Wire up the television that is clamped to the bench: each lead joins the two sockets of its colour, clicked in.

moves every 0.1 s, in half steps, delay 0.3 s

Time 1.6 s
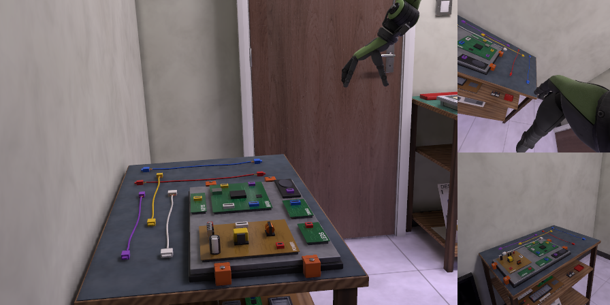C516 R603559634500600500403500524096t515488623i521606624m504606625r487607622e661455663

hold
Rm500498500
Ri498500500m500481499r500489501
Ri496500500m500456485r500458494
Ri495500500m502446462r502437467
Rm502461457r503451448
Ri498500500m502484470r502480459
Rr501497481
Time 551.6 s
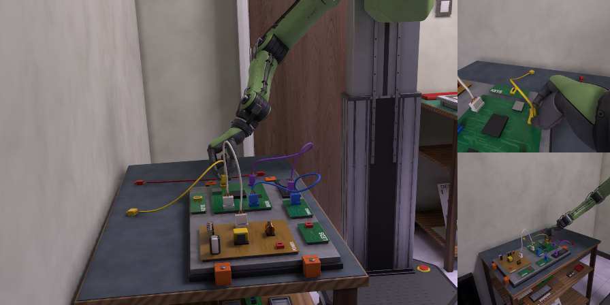C516 R492608573503585448400502498003t505534624i517560626m507544564r490543557e534533662

hold
Rt505515496m500501499r500500499
hold
Rt505514496i501486495
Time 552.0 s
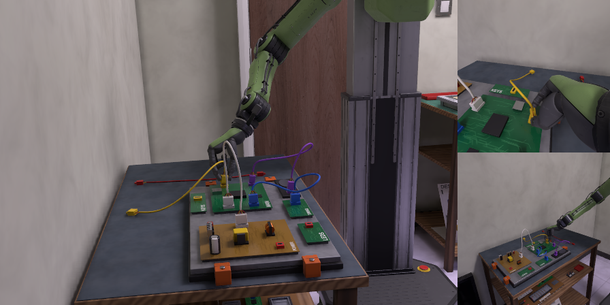C516 R493608573503585448400502498003t505534624i517560626m507544563r490543557e534534662

Rt506512497i501488496
R498504504t507511498i501489497
Rt507510498i501490497
R500504504t506509498m500500501r500500501
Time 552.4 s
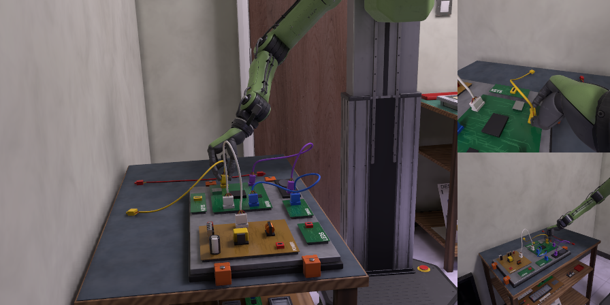C516 R493608573503585448400502498003t505534624i516560626m507545562r490543556e534534662

Rt505509498i501490497m500500502
Ri501491497r500500502
R500502502m500499502
Rt503509498r500499501
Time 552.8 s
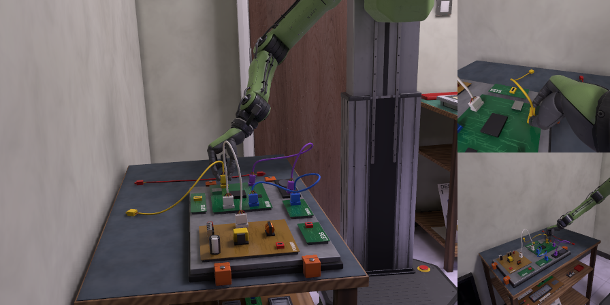C516 R492608574503585448400502498005t509533624i516561626m507545563r490543557e534533663

Rm500500502r500499501
hold
Ri500492498
hold
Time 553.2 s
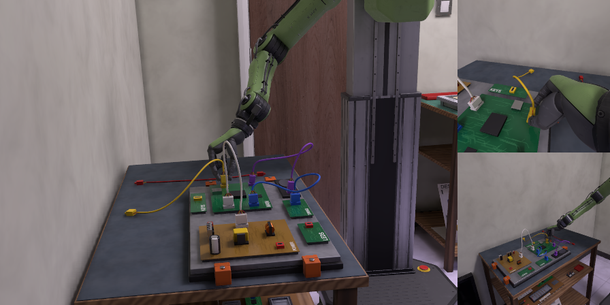C516 R492608574503585448400502498005t510533625i517561626m507544565r490542558e534533663

hold
R500500500
R500498500500502500500
R500498498500506500500
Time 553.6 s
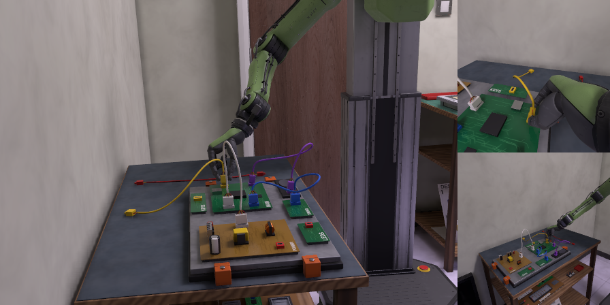C516 R492608574503585448400502498005t510533625i516562626m507545566r490542559e534533663

R500498496500512498500r500500501
R503498494502512498500
R502500496502510498500
R500502498
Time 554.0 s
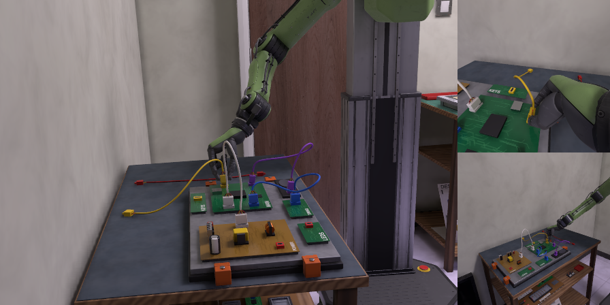C516 R492608574502585448400503502005t510533625i516562626m507545566r490542559e534534662

R500504498
R500504498
R500504500
hold
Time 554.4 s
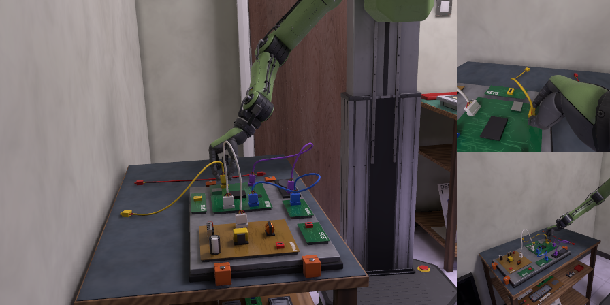C516 R493608573500586449400504506005t510533625i516562626m507545566r490542560e535535661

R500504500
hold
hold
hold
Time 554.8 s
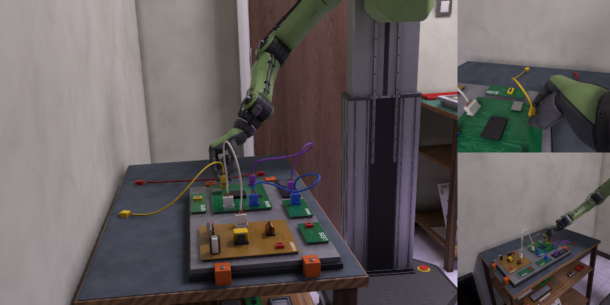C516 R493608573500586449400504506005t511533625i516562626m507545566r490542560e535535661

R498504500502490502500t502510498i502490497
R498504502503480506500r500500499
R498504502507476509500m500500499
R498502500511476511500
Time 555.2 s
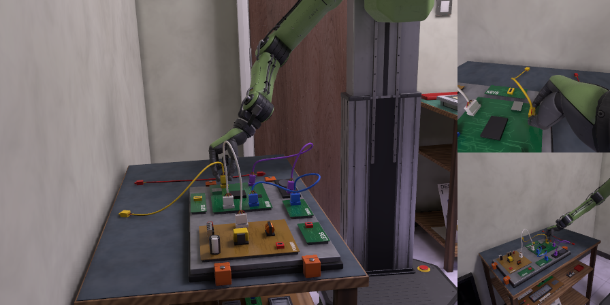C516 R493609573501586449400503504005t511533625i516562626m507545566r490542560e535535661

R500502498519482512500
R500502498524490515500
R500502496531498514500
R501502494531502512500
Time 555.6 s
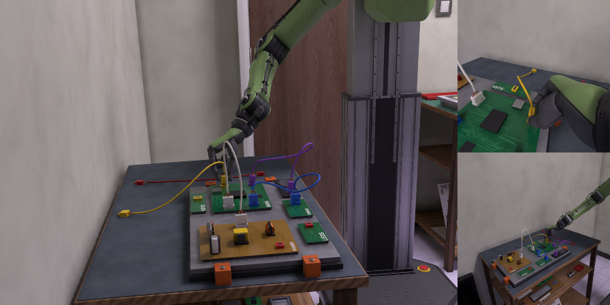C516 R493609573502589454401497490005t511532625i517561626m507545566r490542559e534534662

R501502494529502507500
R500502496526502505500
R498502500520502502500
R498502502516502502500
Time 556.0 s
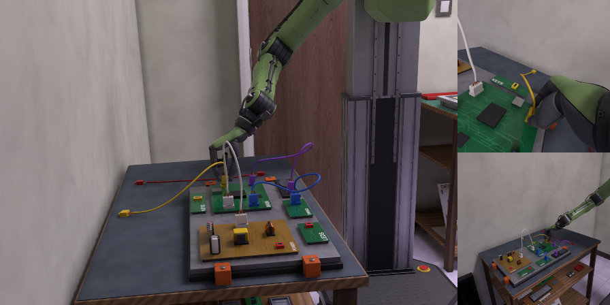C516 R493609573495597475401491487005t511532625i517561626m507545565r490542559e537537655

R498502502510500501500
R498502500506500501500
hold
hold
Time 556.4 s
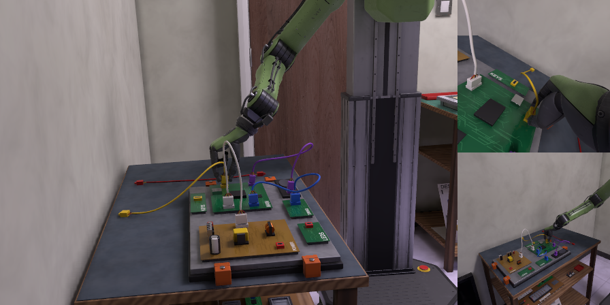C516 R493609573493599486401491487005t511533625i517561626m507545565r490542559e539538651

hold
R500500500
hold
hold
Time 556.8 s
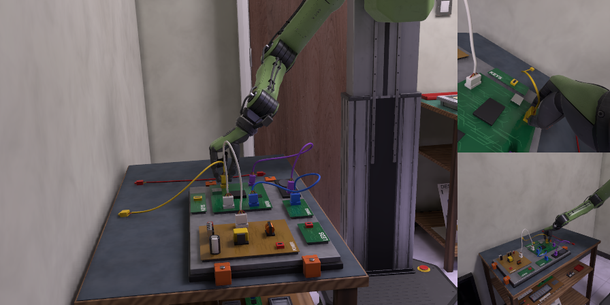C516 R493609573493599487401491487005t510533625i517561626m507545565r490542559e539538651

hold
hold
hold
hold
hold
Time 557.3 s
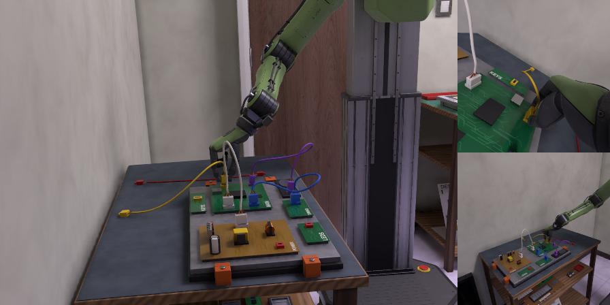C516 R493609573493599487401491487005t510533625i517561626m507545565r490542559e539538651

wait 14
R500480500502500502500t502512497i501489497m500500499r500501499
R498458504505500507500t501513496r500501498
R477438522520498516500i501488496m500500498
R458434546536494522500
R442444566548494522500r500500499
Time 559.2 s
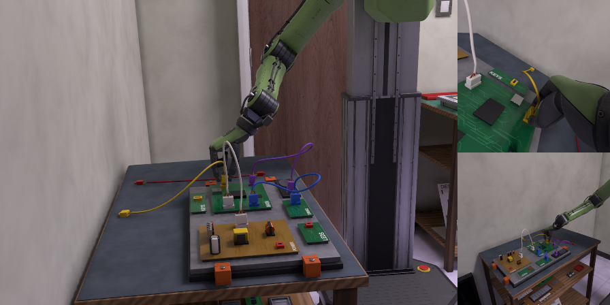C516 R493608573492599487401491487005t510533625i517561626m507545565r490542558e538538651

R438464581554498518500
R441482592557502513500
R446494600555504508500
R452504605552506504500
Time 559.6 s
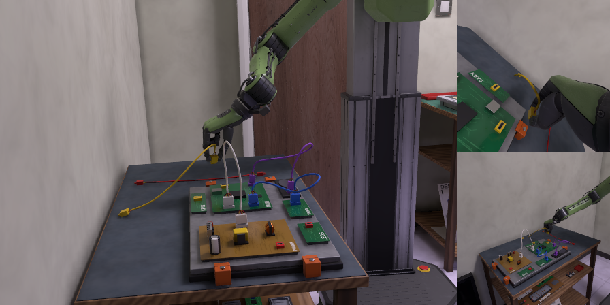C516 R483595584478597513404481480004t508533624i516561626m507545563r490543556e531530654

R455508608548506502500
R463516610544506499500
R469522613541506497500
R473526612539506494500
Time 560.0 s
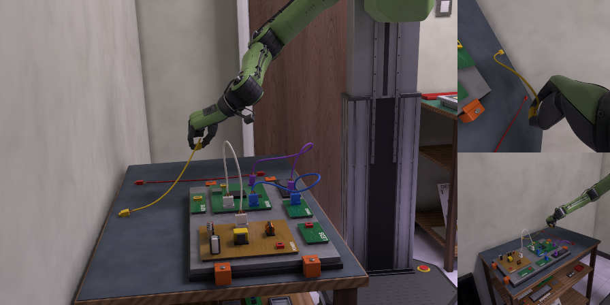C516 R472594606474583549404485476004t508533624i516561626m507545563r490543556e529528655

R477524608537504494500
R484518587529504493500
R489512559519502496500
R495504528
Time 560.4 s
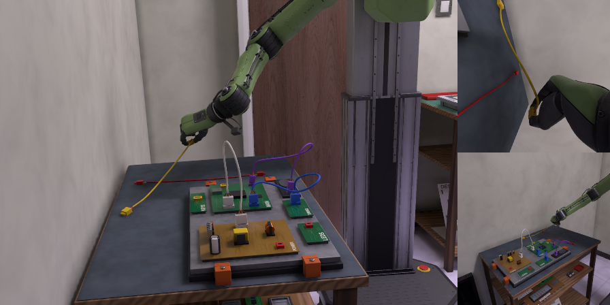C516 R466598630479566572403495476004t508533624i516561626m507545563r490543556e529528659

R499500510502500500500
hold
hold
hold
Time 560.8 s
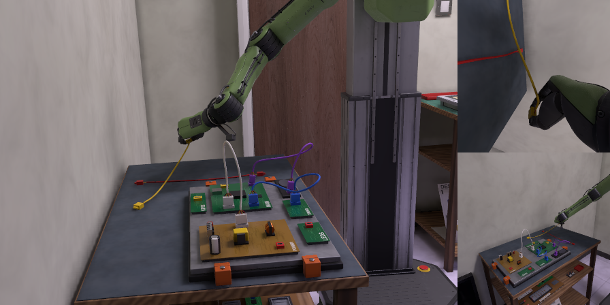C516 R464600641481558580403500477004t508533624i516561626m507545563r490543556e529528660

R500508500e500510498
R500524500e500524498
R502542500e502540498
R502554498e502550496
R500558498e502552496
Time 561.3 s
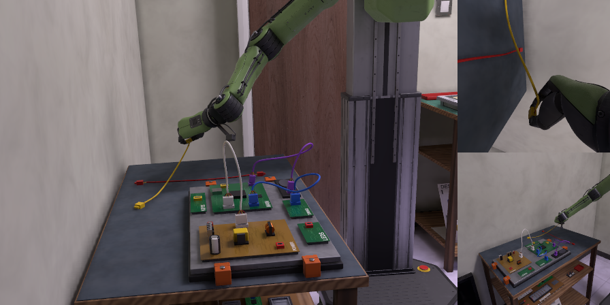C516 R464601642482558580403500477004t508533624i516561626m507545563r490543556e529530660

R500554498502500500500e502550496
R500550498e502548498
R500548498e500546498
R500540498e498544502
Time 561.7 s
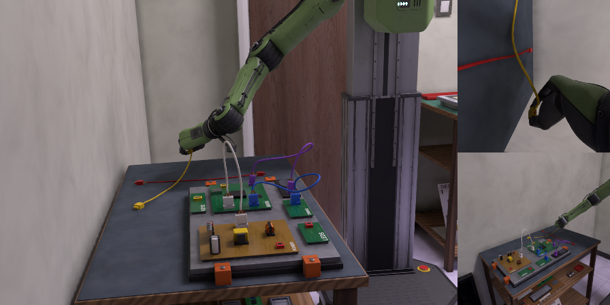C516 R464612642482558579403501478004t508533624i516561626m507545563r490543556e530541660

R500526498e496532504
hold
hold
hold
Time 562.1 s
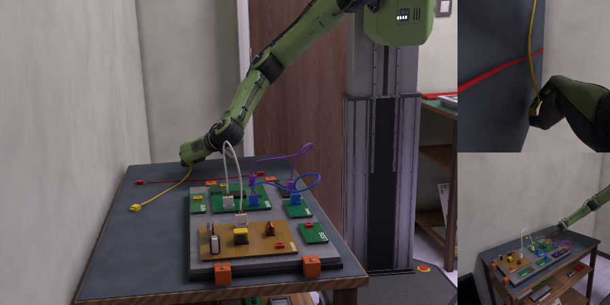C516 R464621641482558580403501477004t508533624i516561626m507545563r490543556e529550660

hold
hold
Rt502507498i500494498
Rt500501500i500499500
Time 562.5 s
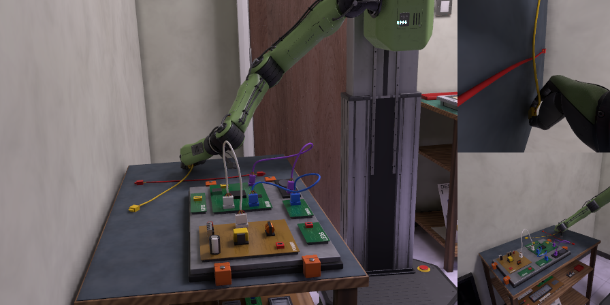C516 R464621641482557580403500477004t508533624i516561626m507545563r490543556e529550660

Rt500499500i500501500
Rt500498500i500502500
Rt500497500i500503500
Rt502493500i500507500m500500502r500499502
Rt505489500i500510500r500499505
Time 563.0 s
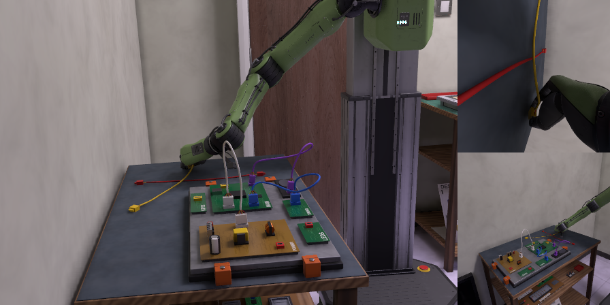C516 R464621641482557580403500477007t507532625i516562626m507545563r490543556e529550660

Rt506492500m500500506r500499505
Rt505496500i499504500m499500506r500499506
Rm499500506r500499505
Rm500499505
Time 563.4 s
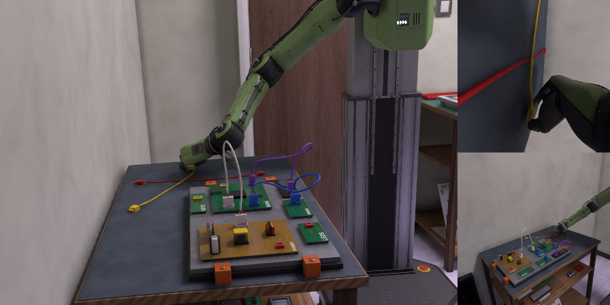C516 R464621641482557580403500477020t511522625i516571626m507544565r490542559e529550660

Rt501500500
Rm500500502r500500501
hold
R500498498
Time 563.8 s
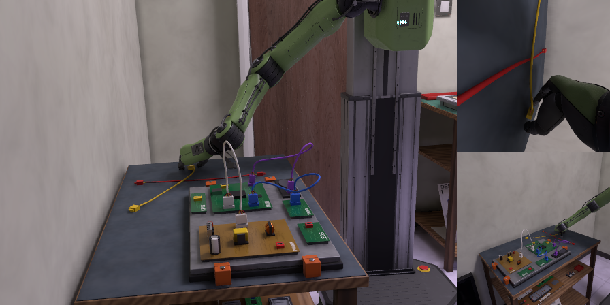C516 R464621641482557580403500477023t514520625i515573626m506544572r490541565e529550660

R500496496
R503490492
R506480483502500500500
R507472475
R508466469502500500500
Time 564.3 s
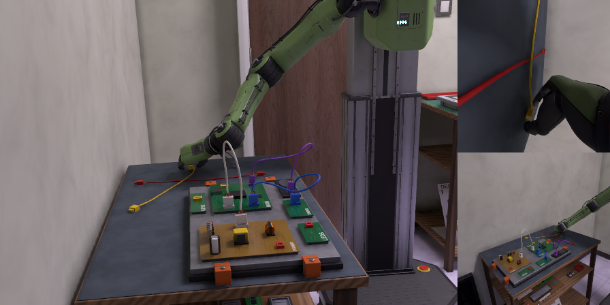C516 R464620641482557580403500478023t515520625i515573626m506544574r490541566e529550660

R507468473502500500500
R507474477502500500500
R504482486
hold
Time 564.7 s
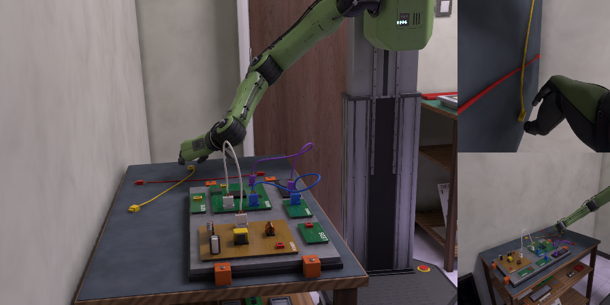C516 R466614635481555581403500477023t515520625i515573626m506544574r490541566e528548658

hold
hold
R501508508500492498500
R502516514500484498500
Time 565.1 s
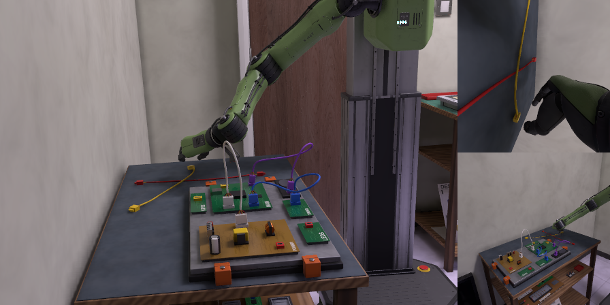C516 R466612633481555581403500477023t515520625i515573626m506544574r490541566e528548657

R499524522498484498500
R497528524494490499500
R497528524494494499500
R498524520494496499500
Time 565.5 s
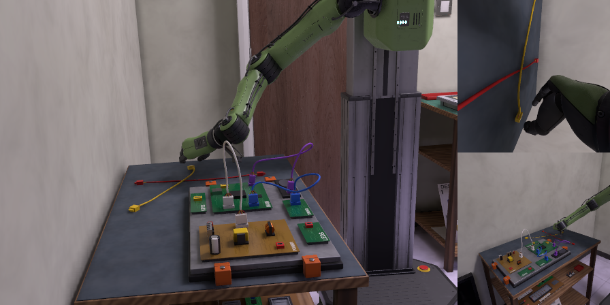C516 R466615636475555580405501470023t515520625i515573626m506544574r490541566e527547662

R496518516494498499500
R497514512
R499510506
R500506504
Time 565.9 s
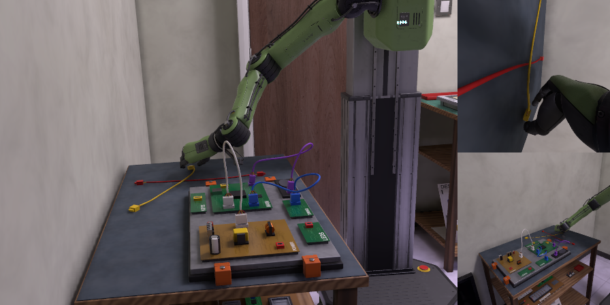C516 R465620640473558576406499467023t515520625i515573626m506544574r490541566e528547665

hold
hold
hold
Rt500506500i500493500
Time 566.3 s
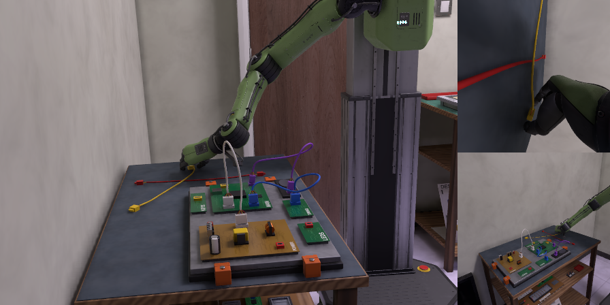C516 R465622641473559576406500467023t515520625i515573626m506544574r490541566e528548666

hold
Rt500506500i500492500
Rt500505500i500492500
Rt500505500i500492500
Rt500505500i501492499
Rt500501499
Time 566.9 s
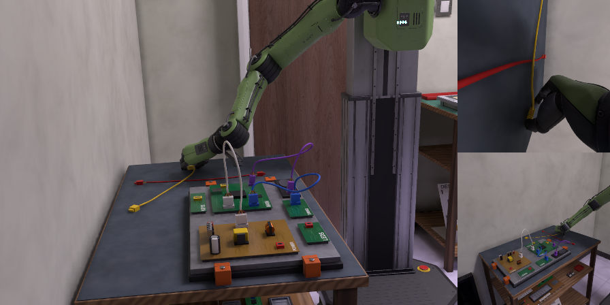C516 R465622641473559576406500467013t515527625i515565626m506544574r490541566e528548666

Rt501508498i502490497m500500499r500500499
Rt502516495i503484494m500500497r500500497
Rt502522493i503479492
Ri503480492m500500497r500500497
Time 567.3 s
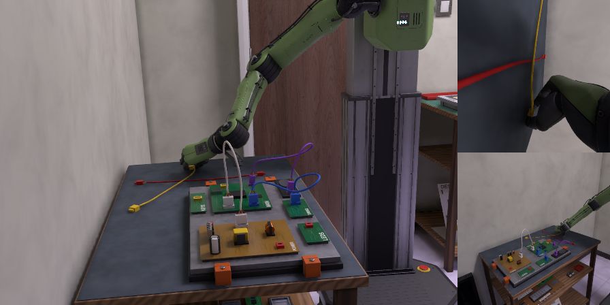C516 R465622641473559576406500467008t515529625i516560626m506544574r490541566e528548666

Ri504480492m500500497r500500497
Rm500500497
Rm500500497r500500497
hold
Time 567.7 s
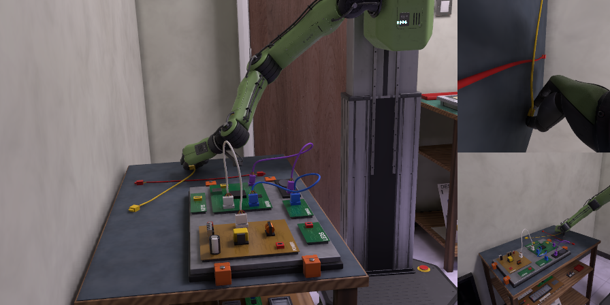C516 R465622641473559576406500467006t515530624i516558626m506544571r490541562e528548666

Rt504520493i500479491m500500497r500501497
hold
Rt506520493m500500497r500501498
hold
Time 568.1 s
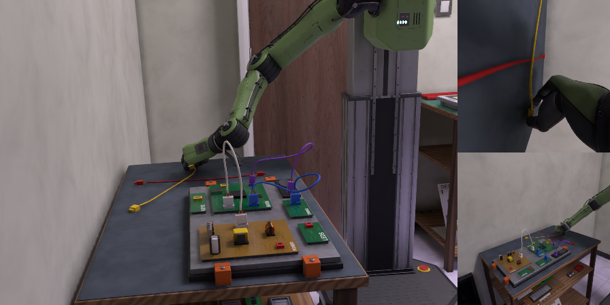C516 R464621641473559576406499467005t514531624i519559626m506544567r490541559e528548666

hold
Rt502520493m500501498r500501499
R500496498
R500484498e500484500
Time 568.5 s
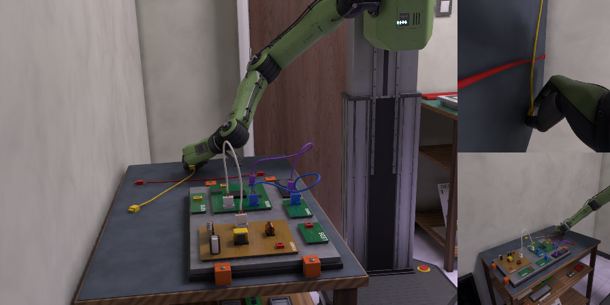C516 R465621641473559576406500467006t517530624i516558626m506544564r490542557e528548666

R500466500e500468502
R502450502e498454502
R502444502e498448504
R500444502e498450504
